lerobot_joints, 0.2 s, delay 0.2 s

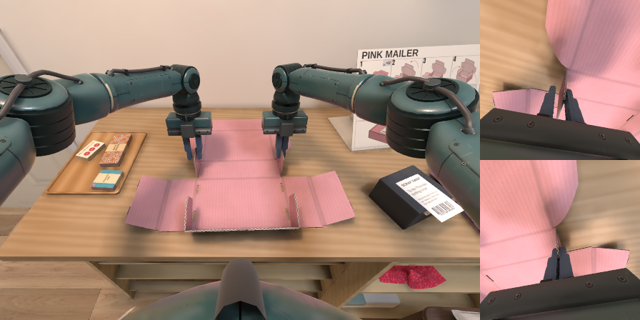R joints 89 6 -111 38 110 -86 28, 585 -116 58, -18 -2 -98, 3 -100 1, 2. L joints 90 11 -111 44 111 -84 33, 579 129 58, -18 -1 -98, 4 -100 1, 18. Torso joints 319. Base. Head 0 45. Camera 111 0 500, 71 0 -70, 0 -100 0
{"right_j1.pos": 88.6, "right_j2.pos": 6.1, "right_j3.pos": -110.9, "right_j4.pos": 38.1, "right_j5.pos": 110.4, "right_j6.pos": -85.6, "right_j7.pos": 27.7, "right_grip.pos": 2, "left_j1.pos": 89.6, "left_j2.pos": 10.7, "left_j3.pos": -111.1, "left_j4.pos": 44.2, "left_j5.pos": 111.3, "left_j6.pos": -83.6, "left_j7.pos": 32.5, "left_grip.pos": 17, "t1.pos": 319.2, "forward.pos": 0.0, "left.pos": 0.0, "turn_left.pos": 0.0, "pan.pos": 0.0, "tilt.pos": 44.7}

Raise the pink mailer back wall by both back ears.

{"right_j1.pos": 89.9, "right_j2.pos": 9.0, "right_j3.pos": -111.2, "right_j4.pos": 44.8, "right_j5.pos": 109.0, "right_j6.pos": -82.2, "right_j7.pos": 31.2, "right_grip.pos": 0, "left_j1.pos": 89.7, "left_j2.pos": 10.8, "left_j3.pos": -111.1, "left_j4.pos": 44.7, "left_j5.pos": 111.4, "left_j6.pos": -83.8, "left_j7.pos": 32.9, "left_grip.pos": 17, "t1.pos": 319.3, "forward.pos": 0.1, "left.pos": 0.0, "turn_left.pos": 0.0, "pan.pos": 0.0, "tilt.pos": 44.7}
